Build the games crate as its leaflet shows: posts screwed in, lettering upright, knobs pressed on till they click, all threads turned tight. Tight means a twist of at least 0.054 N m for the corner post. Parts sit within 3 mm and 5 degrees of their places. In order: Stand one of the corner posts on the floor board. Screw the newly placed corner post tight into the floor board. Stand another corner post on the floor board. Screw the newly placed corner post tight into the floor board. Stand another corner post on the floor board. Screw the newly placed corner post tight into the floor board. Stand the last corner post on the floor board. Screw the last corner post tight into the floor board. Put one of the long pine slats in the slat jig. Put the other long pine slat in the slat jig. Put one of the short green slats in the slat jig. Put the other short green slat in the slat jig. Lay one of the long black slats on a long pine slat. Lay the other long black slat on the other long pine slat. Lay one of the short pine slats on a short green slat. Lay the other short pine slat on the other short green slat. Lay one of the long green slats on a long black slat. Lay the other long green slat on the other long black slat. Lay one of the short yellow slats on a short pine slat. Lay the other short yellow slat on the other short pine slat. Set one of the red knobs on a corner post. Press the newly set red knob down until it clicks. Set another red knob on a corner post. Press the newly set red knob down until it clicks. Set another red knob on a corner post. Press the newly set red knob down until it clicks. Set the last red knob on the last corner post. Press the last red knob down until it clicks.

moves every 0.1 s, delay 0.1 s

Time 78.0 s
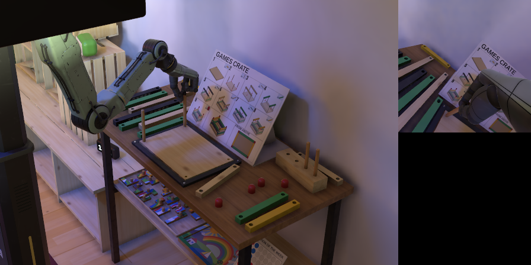C531 R484785779502600498581499559000t517544647i524557649m508553583r487550574e411759694

Rt504495500i498513502
Rt503493500i497515502
Rt499496501i500513502
Rt493499501i505510501
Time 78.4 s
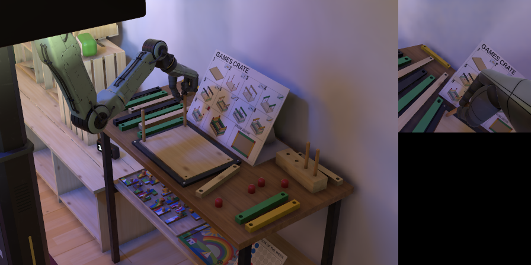C531 R483785779502600498581499559001t521538647i523563650m508553583r487550574e411759694

Rt488504500i509502500
Rt488507500i510495500
Rt494507500i506494500
Rt502508499i500493499
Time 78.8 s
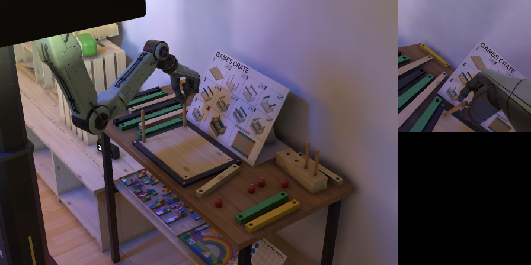C531 R485786777502600498581500559000t508542648i533567651m508553583r487550574e412759694

Rt507509499i495491498
Rt508508499i495491498
Rt507504500i497496499
Rt507504499
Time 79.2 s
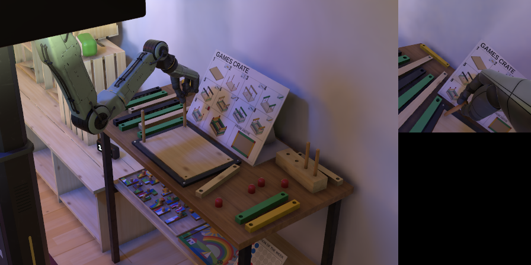C531 R484785778502600498581500559000t511547648i530561651m508553583r487550574e412759694

Rt507504498i497497498
Rt508504498i497497498
Rt508505498i496496498
Ri496496498
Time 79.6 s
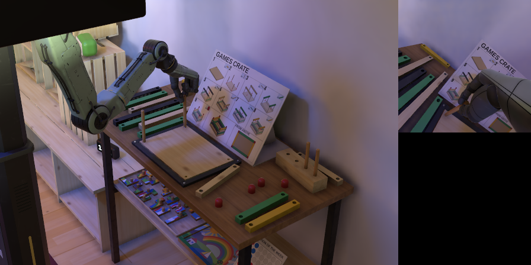C531 R484786778502600498581500559000t517545648i527563650m508553583r487550574e411759694

Rt505505498
Ri498496499
Rt503504498
Rt499493501i498507501
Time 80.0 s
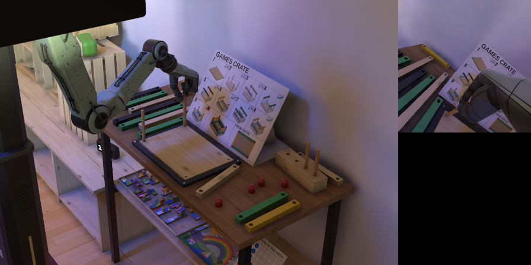C531 R484785779502600498581499559000t522547647i523562650m508553583r487550574e411759694

Rt499491501i498510501
Rt498492501
Rt494496500i504503500
Rt489501500i509498500
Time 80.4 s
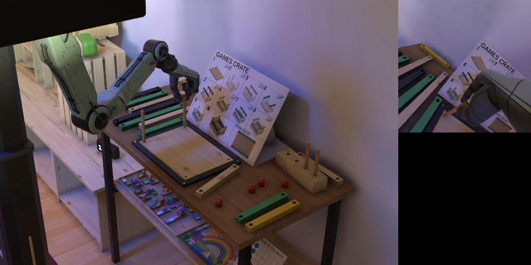C531 R484786778502600498581500559005t521538648i522572651m508553584r487550574e412759694

Rt487505500i511495500
Rt492507500i508494500
Rt499508499i502493499
Rt505508499i497491498
